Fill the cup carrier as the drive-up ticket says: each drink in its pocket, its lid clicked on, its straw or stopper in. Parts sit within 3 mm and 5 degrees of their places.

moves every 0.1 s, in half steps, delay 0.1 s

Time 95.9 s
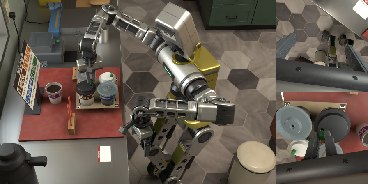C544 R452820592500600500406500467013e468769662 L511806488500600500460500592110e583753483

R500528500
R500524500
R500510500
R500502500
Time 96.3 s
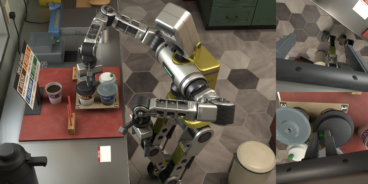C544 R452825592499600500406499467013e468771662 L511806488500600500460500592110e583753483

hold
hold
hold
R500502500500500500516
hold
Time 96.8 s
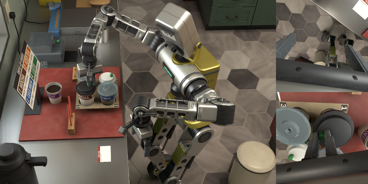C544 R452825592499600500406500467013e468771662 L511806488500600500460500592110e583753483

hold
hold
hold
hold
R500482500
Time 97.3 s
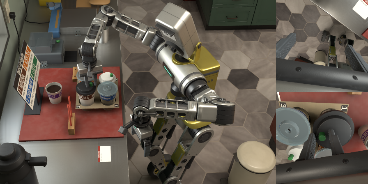C544 R452825592500600500406500467029e468771662 L511806488500600500460500592110e583753483

R497464494498502498500
R487446476496504499500
R475440456496508499480e503470453
R462450430494512499500
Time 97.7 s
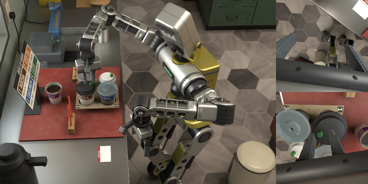C544 R449815587501600498405500470018e468767657 L511806488500600500460500592110e583753483

R453470413491516498500
R448490406491518498500
R447502404489518498512
R449510404490518500500
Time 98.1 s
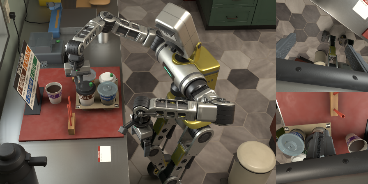C544 R438811567502600491402500482019e467768636 L511806488500600500460500592110e583753483

R451514412492518500500
R463512432494512499500
R476510458494508501500
R488506480
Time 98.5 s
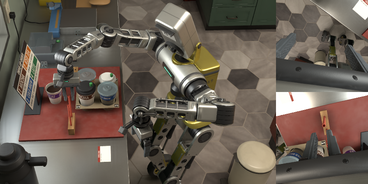C544 R431813552502599486400501492021e471773618 L511806488500600500460500592110e583753483

R495502495
hold
hold
R500498500500500500524
R500496500
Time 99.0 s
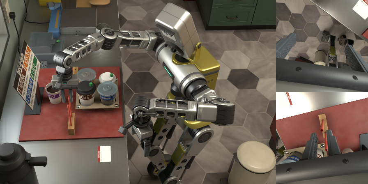C544 R430813552501599486400500492021e471773617 L511806488500600500460500592110e583753483

R500498498500500500489
R500502498
R500504500
hold
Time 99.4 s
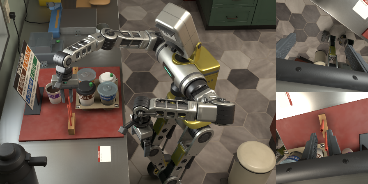C544 R430813551501599486400500492022e471773616 L511806488500600500460500592110e583753483

hold
hold
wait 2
R500514498
R499532494e496508501
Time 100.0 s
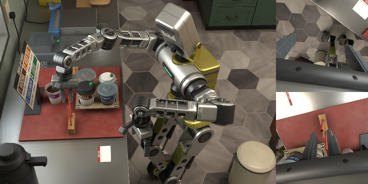C544 R430814551501599486400500492022e471773617 L511806488500600500460500592110e583753483

R500552492e492514501
R502562489
R500552492
R499532496
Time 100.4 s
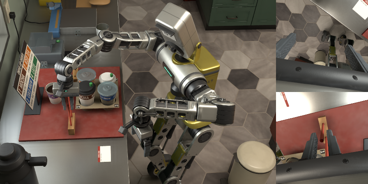C544 R430826549501599486400500492022e469778617 L511806488500600500460500592110e583753483

R502514498
R500504500
hold
R500500500500500500487
hold
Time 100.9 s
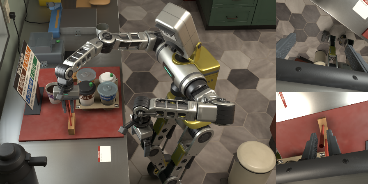C544 R430827549501599486400500492022e469779617 L511806488500600500460500592110e583753483

hold
hold
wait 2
R500486500
R500468500
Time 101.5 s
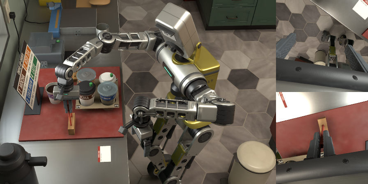C544 R430827549501599486400500492008e469778617 L511806488500600500460500592110e583753483

R500442500
R502420502
R512408510
R523406522e513448516
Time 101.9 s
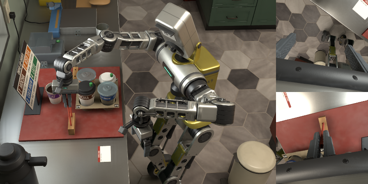C544 R431813549501599486400500492008e472772615 L511806488500600500460500592110e583753483

R538416540
R553432553
R563448563
R568458567e498464596
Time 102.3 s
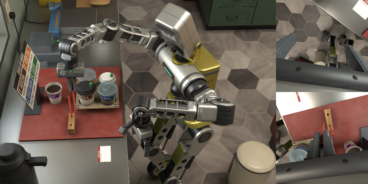C544 R440796559501599486400500492008e471761631 L511806488500600500460500592110e583753483

R572468570e503470593
R575476571e507480590
R573482572e510488586
R573486572e513492581
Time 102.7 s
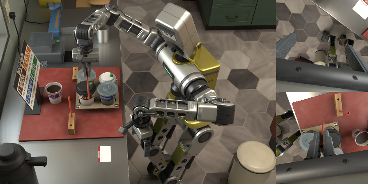C544 R455790574501599486400499492008e473756651 L511806488500600500460500592110e583753483

R572494568e514498577
R565500563e515502566
R545508544
R525514524
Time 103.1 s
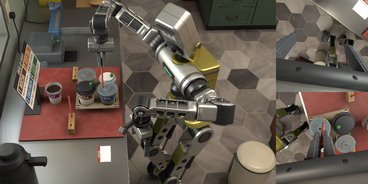C544 R470788588500599486400499492008e476757665 L511806488500600500460500592110e583753483

R510512508
hold
hold
R500500500
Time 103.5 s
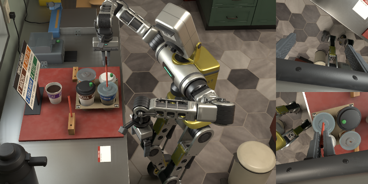C544 R472790590501599486400500492008e476757667 L511806488500600500460500592110e583753483

hold
R501504504
R500508510
R500508512
R500510510
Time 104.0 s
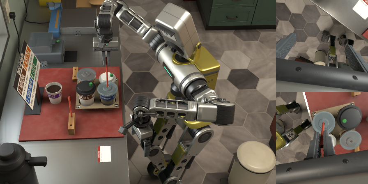C544 R472791592501599486400500492008e476758668 L511806488500600500460500592110e583753483

R499514506
R500518502
R500524500
R500530500
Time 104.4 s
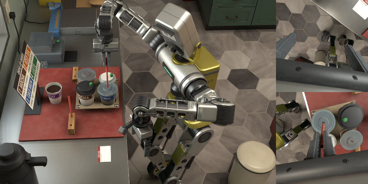C544 R472795593501599486400500492008e475760670 L511806488500600500460500592110e583753483

R500548500
R500568500e492520510
R500582500e490526510
R500586500e489530508
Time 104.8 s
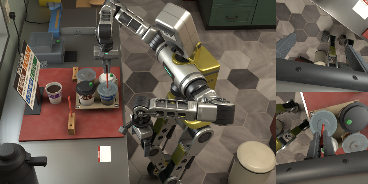C544 R472809593501599486400500492008e474765672 L511806488500600500460500592110e583753483

R500582500e489530506
R500568500e491526504
R500548500e492518501
R500528500
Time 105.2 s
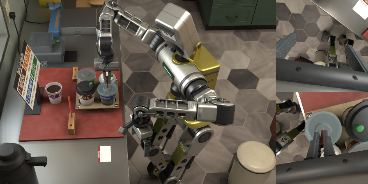C544 R472824593501599486400500492008e471770673 L511806488500600500460500592110e583753483

R500512500
hold
hold
R500500500500500500514
hold
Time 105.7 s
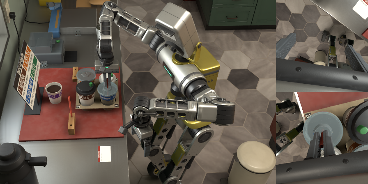C544 R472826593501599486400500492008e471771673 L511806488500600500460500592110e583753483

hold
hold
hold
hold
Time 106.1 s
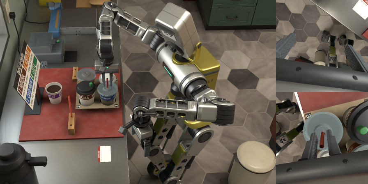C544 R472826593501599486400500492022e471771673 L511806488500600500460500592110e583753483

hold
R500486500
R498468500
R496444499502502500500
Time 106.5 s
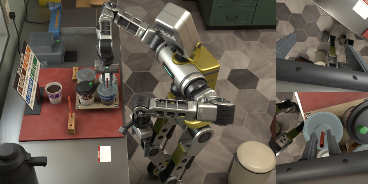C544 R472823593501599486400500492022e472770673 L511806488500600500460500592110e583753483

R491426494502506500500
R474426482502514500500e507464472
R456442470504522497500e502466457
R437466457506532497500e493476440
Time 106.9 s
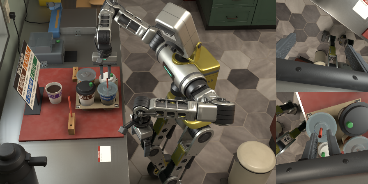C544 R468809590501599487400501500022e473763667 L511806488500600500460500592110e583753483

R423488449508540499500e488484427
R419506446508542499500e487494419
R419518446508542499500e488502417
R419524446508542499500e492508414
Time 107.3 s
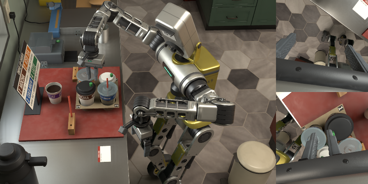C544 R451807579500600493404502529022e470761650 L511806488500600500460500592110e583753483

R421526446508542499500
R423526449506540499500
R430524454506536501500
R449518467504528501500
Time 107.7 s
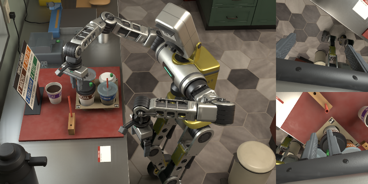C544 R435812568501600498418502557022e469766629 L511806488500600500460500592110e583753483

R470510479502516502500
R484506491500508502500
R496504499500502500500
R498500500
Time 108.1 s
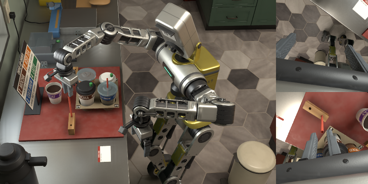C544 R429814564500600500424500566022e470769622 L511806488500600500460500592110e583753483

hold
hold
R502514500500500502500
R502532500
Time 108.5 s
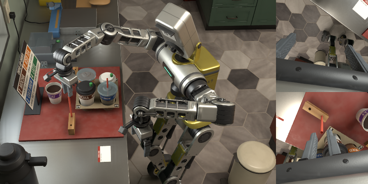C544 R429814564500600500424500565022e470769622 L511806488500600500460500592110e583753483

R500550500e492512512
R500560498
R500550500
R500532500
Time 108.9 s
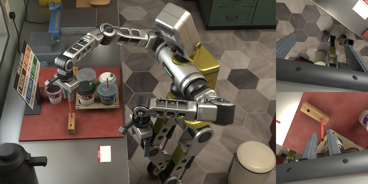C544 R429825564500600500424500565022e468773624 L511806488500600500460500592110e583753483

R500514500
hold
hold
R500500500500500500487
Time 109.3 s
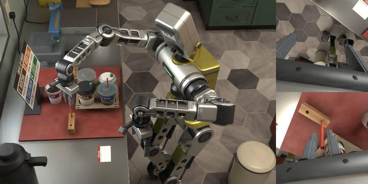C544 R429828564500600500424500565022e468774625 L511806488500600500460500592110e583753483

hold
hold
hold
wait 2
R500484500
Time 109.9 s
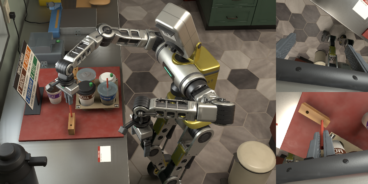C544 R429828564500600500424500565008e468774625 L511806488500600500460500592110e583753483

R500466500
R500438500
R502414502
R503398507e523458483
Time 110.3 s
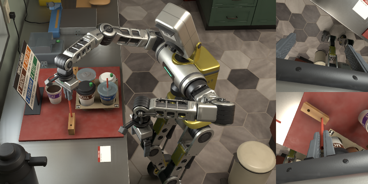C544 R429812564500600500424500565008e470769623 L511806488500600500460500592110e583753483

R505396515500502500500e526456487
R508400533500506500500e520456506
R512410551500508500500e512456530
R513426571500510500500
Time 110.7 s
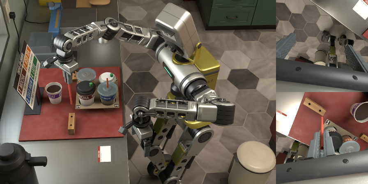C544 R431793571500600500427500568008e474760624 L511806488500600500460500592110e583753483

R518444586500510500500
R520464598500512500500
R522480604502514500500
R522496606502516500500e509492612
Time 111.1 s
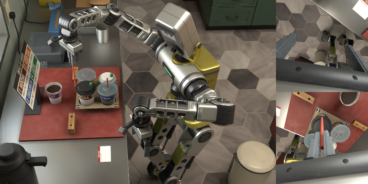C544 R435784591499600500433499574008e474754647 L511806488500600500460500592110e583753483

R524508603500516498500e515500611
R523516599500514498500
R519522590500512498500
R513524561502508500500
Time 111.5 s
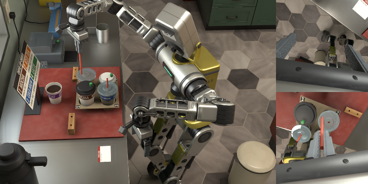C544 R440787613500600500442500581008e478757670 L511806488500600500460500592110e583753483

R508522533502504500500
R504512511
R500504502
hold
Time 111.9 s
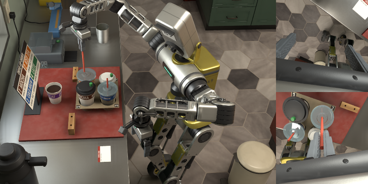C544 R441790617500600500443500582008e478759674 L511806488500600500460500592110e583753483

hold
R502504502
R507506505
R507508507
R507508505498500500500
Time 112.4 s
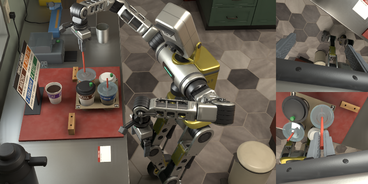C544 R442791618500600500443500582008e479759676 L511806488500600500460500592110e583753483

R504514501
R502518500
R500524500
R500530500
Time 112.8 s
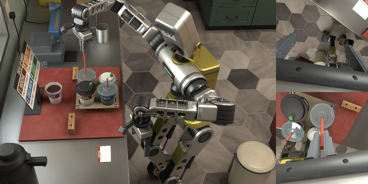C544 R443795618500600500443500582008e478761678 L511806488500600500460500592110e583753483

R500548500e498514511
R500568500e499520514
R500582500e495528515
R498586500e492530514
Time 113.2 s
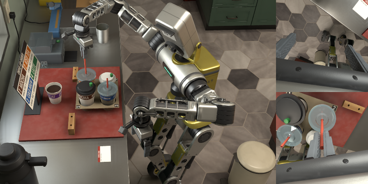C544 R443807618500600500443500582008e478766680 L511806488500600500460500592110e583753483

R500582500
R500570502
R500548502
R500528500
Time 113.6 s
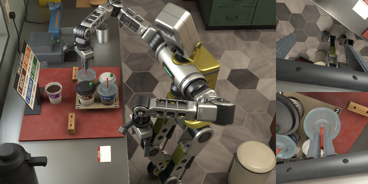C544 R443823618500600500443500582008e476771682 L511806488500600500460500592110e583753483

R500512498
hold
R500500500
hold
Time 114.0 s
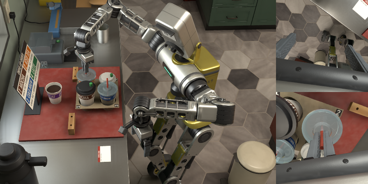C544 R443826618500600500443500582008e476772682 L511806488500600500460500592110e583753483

R500500500500500498514
hold
R500500500500500500500
hold
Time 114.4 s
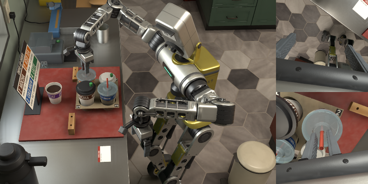C544 R443826618501600500443501582022e476772682 L511806488500600500460500592110e583753483

hold
hold
hold
hold
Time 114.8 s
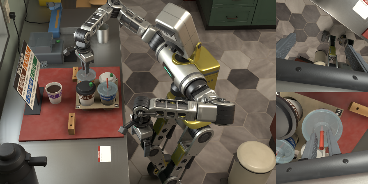C544 R443826618500600500443500582022e476772682 L511806488500600500460500592110e583753483

R500484500
R500464500
R504440499
R513422502e511468496
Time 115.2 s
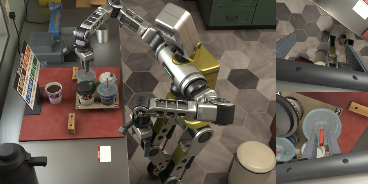C544 R443821618500600500443501582022e477770682 L511806488500600500460500592110e583753483

R537428503e519468505
R558444503
R554464504
R537480503
